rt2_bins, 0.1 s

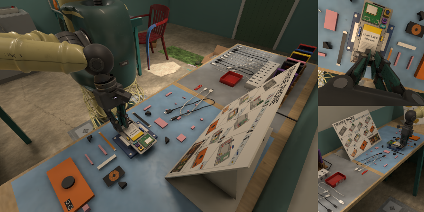R 573 -283 55, 17 -1 -99, 0 -100 1, 14. Base. Camera 947 -449 480, -53 52 -67, 70 71 -1

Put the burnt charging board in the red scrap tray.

0 128 128 128 128 128 128 255 128 128 128
